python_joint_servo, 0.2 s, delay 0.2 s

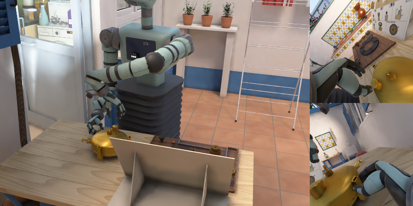R joints 3 2 -24 97 15 -23 74, 470 -5 54, 37 86 -36, 92 -40 0, 14, tips 13 25 105, 17 51 105, 4 52 105. L joints 92 23 -91 76 149 -140 -122, 452 77 155, 0 1 -100, 39 -92 0, 35, tips 13 -15 104, 20 -63 105, 5 -63 105. Torso joints 268. Base. Camera 1545 878 805, -81 -44 -39, -48 87 3
right.servo_j([0.051, 0.042, -0.414, 1.685, 0.266, -0.401, 1.289])
right.gripper.move(0.014)
right.move_thumb(0.013, 0.025, 0.105)
right.move_index(0.017, 0.051, 0.105)
right.move_middle(0.004, 0.052, 0.105)
left.servo_j([1.605, 0.395, -1.588, 1.334, 2.596, -2.439, -2.123])
left.gripper.move(0.035)
left.move_thumb(0.013, -0.015, 0.104)
left.move_index(0.020, -0.063, 0.105)
left.move_middle(0.005, -0.063, 0.105)
torso.move(0.268)
base.move(0.000, 0.000, 0.000)

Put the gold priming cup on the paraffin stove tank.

right.servo_j([0.051, 0.043, -0.415, 1.683, 0.266, -0.400, 1.289])
right.gripper.move(0.000)
right.move_thumb(0.015, 0.047, 0.097)
right.move_index(0.017, 0.038, 0.100)
right.move_middle(0.003, 0.045, 0.103)
left.servo_j([1.620, 0.400, -1.596, 1.352, 2.591, -2.433, -2.147])
left.move_thumb(0.013, -0.016, 0.104)
